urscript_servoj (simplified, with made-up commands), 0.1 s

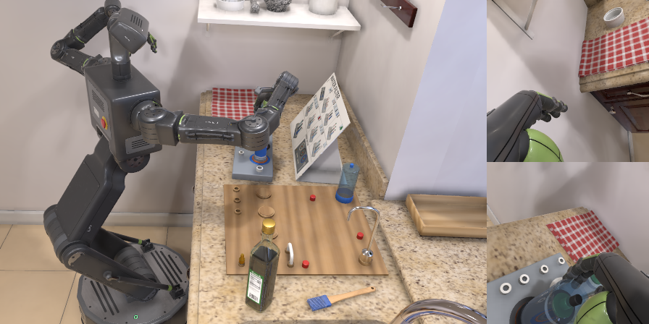R joints 98 49 -86 85 122 -75 -48, 501 -180 156, -1 0 -100, 11 99 0, 66, tips 15 6 125, 24 87 126, 6 87 126, -10 40 66, -22 39 60. L joints 112 107 -61 131 103 -98 26, 260 404 250, 0 -1 -100, -100 0 0, 96, tips 15 12 123, 21 -106 124, 4 -106 125, -13 -107 122, -28 -104 102. Torso joints 420. Base. Camera -466 -1403 1022, 48 67 -57, 83 -55 7
right: servoj([1.7063, 0.8477, -1.5077, 1.4840, 2.1218, -1.3014, -0.8329])
right: rq_move(80)
right: set_thumb([0.015, 0.006, 0.125])
right: set_index([0.024, 0.087, 0.126])
right: set_middle([0.006, 0.087, 0.126])
right: set_ring([-0.010, 0.040, 0.066])
right: set_little([-0.022, 0.039, 0.060])
left: servoj([1.9570, 1.8694, -1.0732, 2.2848, 1.7944, -1.7032, 0.4557])
left: rq_move(0)
left: set_thumb([0.015, 0.012, 0.123])
left: set_index([0.021, -0.106, 0.124])
left: set_middle([0.004, -0.106, 0.125])
left: set_ring([-0.013, -0.107, 0.122])
left: set_little([-0.028, -0.104, 0.102])
set_torso([0.420])
set_base([0.000, 0.000, 0.0000])

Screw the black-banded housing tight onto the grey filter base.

right: servoj([1.7081, 0.8532, -1.5115, 1.5007, 2.1075, -1.2828, -0.8048])
right: rq_move(102)
right: set_thumb([0.015, 0.010, 0.125])
right: set_index([0.024, 0.084, 0.126])
right: set_middle([0.006, 0.082, 0.126])
right: set_ring([-0.010, 0.041, 0.066])
right: set_little([-0.021, 0.039, 0.060])
set_base([0.000, 0.000, -0.0001])
